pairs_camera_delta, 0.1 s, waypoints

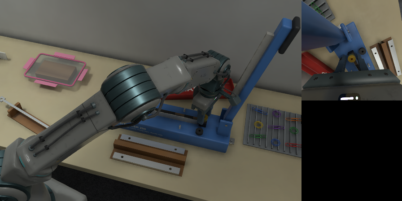R 174 52 1099, -1 66 75, -62 58 -53, 34. Base. Camera 951, 2 -66 -75

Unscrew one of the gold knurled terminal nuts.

position x=+0 y=+0 z=-1 rotation rx=+0.0 ry=+0.1 rz=+0.1 | base forward=+0 left=+0 turn_left=+0.0
